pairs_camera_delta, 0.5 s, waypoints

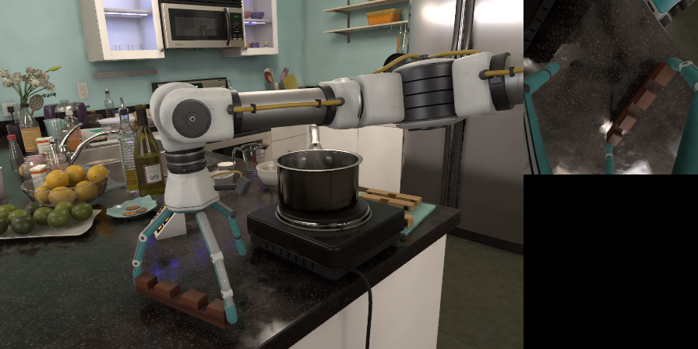R -96 183 630, 8 95 30, -55 29 -78, 175, tips 0 -108 190, 101 53 186, -100 53 187. Base. Camera 371, -5 -96 -28

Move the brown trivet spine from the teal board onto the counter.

position x=+0 y=+6 z=+0 rotation rx=-0.1 ry=+0.0 rz=+0.0 thumb thumb_x=+0 thumb_y=+0 thumb_z=+0 index index_x=-13 index_y=-2 index_z=+6 middle middle_x=+12 middle_y=-2 middle_z=+6 | base forward=+0 left=+0 turn_left=+0.0
